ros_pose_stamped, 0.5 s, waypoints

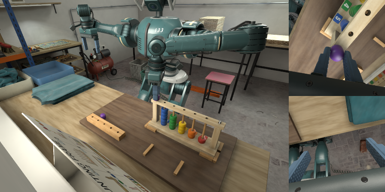R 286 -321 281, 0 0 -100, 0 -100 0, 110. L 370 216 181, 0 0 -100, 92 38 0, 26. Base. Camera 848 534 530, -66 -53 -52, -61 79 -3
right_pose: {position: {x: 0.2859, y: -0.3209, z: 0.2815}, orientation: {x: 1.000, y: 0.000, z: 0.000, w: 0.000}}
right_gripper: {position: 0.1100}
left_pose: {position: {x: 0.3702, y: 0.2164, z: 0.1813}, orientation: {x: 0.556, y: 0.831, z: -0.001, w: 0.003}}
left_gripper: {position: 0.0262}
base: {forward: 0.0000, left: 0.0000, turn_left: 0.000}

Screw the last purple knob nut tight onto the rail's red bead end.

right_pose: {position: {x: 0.2861, y: -0.3208, z: 0.2818}, orientation: {x: 1.000, y: 0.000, z: 0.000, w: 0.000}}
left_pose: {position: {x: 0.3702, y: 0.2166, z: 0.1803}, orientation: {x: 0.561, y: 0.828, z: -0.001, w: 0.003}}
left_gripper: {position: 0.0442}
base: {forward: 0.0001, left: -0.0002, turn_left: 0.000}
